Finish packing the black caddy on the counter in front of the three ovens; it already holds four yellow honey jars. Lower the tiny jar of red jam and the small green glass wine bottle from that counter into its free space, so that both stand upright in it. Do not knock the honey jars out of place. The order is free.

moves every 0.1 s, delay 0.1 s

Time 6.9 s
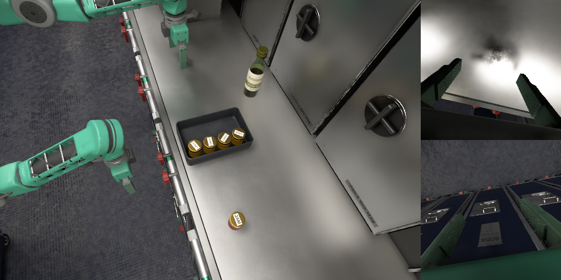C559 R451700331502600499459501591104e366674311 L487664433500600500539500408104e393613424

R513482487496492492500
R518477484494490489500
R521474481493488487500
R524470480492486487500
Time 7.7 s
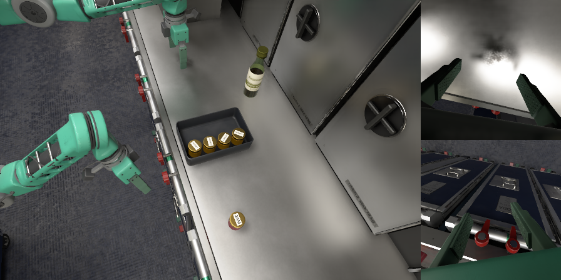C559 R468680318532594488436531571070e371674311 L487664433500600500539500408104e393613424

R535469480490483498500e532488502
R536473482490483501500e535484501
R536475484489483503500e537480501
R536478485490484505500
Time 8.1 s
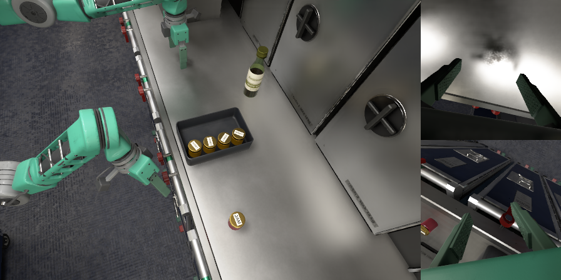C559 R483668310537591483422540548070e384670312 L487664433500600501539500408104e393614424

R535480486490485507500
R534483487490485509500
R534485489491485510500
R533487489491485510500
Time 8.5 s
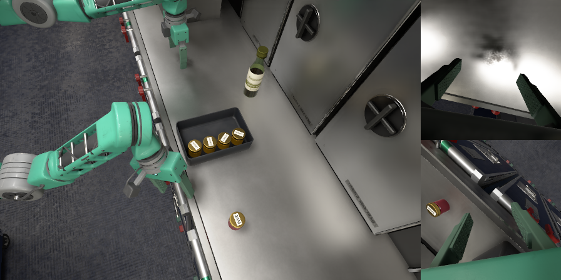C559 R497660305531592478410536524070e399658312 L487664433501600501539500408104e393614424

R533488488491485510500
R532489488491485510500
R532490487492485510500
R532491487491485510500
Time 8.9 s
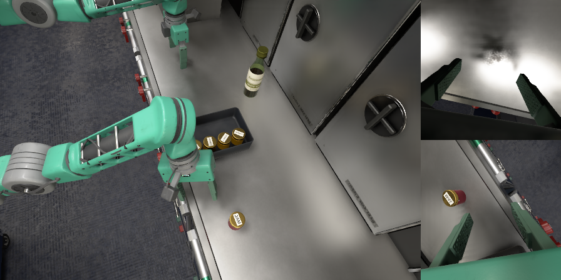C559 R510655300522593472403523500070e412644312 L487664433501600501539500408104e393614424

R532493487491485509500
R531496488492486508500
R528498488493487507500e526483500
R524499490494489506500e523489500
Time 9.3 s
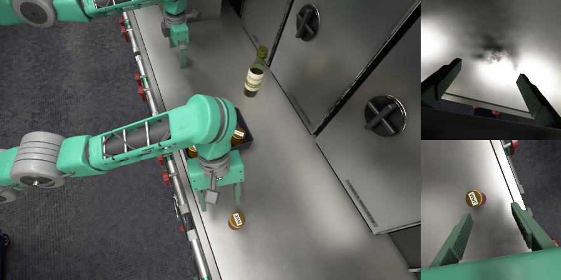C559 R523652294517592465403509478070e424631312 L487664433501600501539500408104e393614424

R519500493495492505500e519493500
R514502495497495504500
R509502497498496502500
R505501498
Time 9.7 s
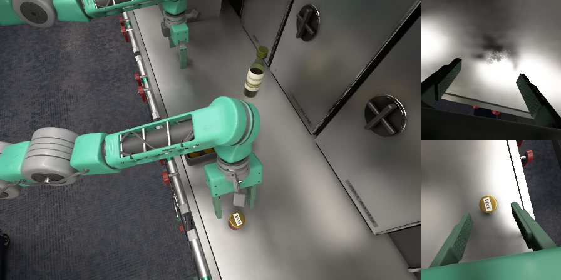C559 R530652292514591461405501468070e432627312 L487664433500600501539500408104e393614424

R501501500499499500500
hold
hold
R501508499
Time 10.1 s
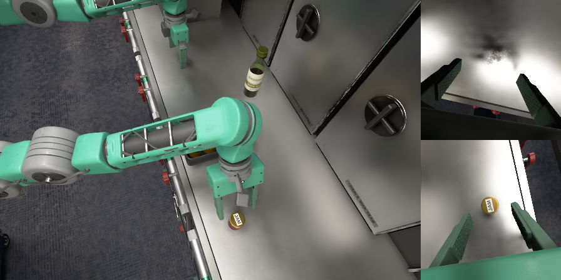C559 R531652291514591460406500466070e433626312 L487664433500600500539500408104e393614424

R503516498
R503524495
R503525493
R503523491
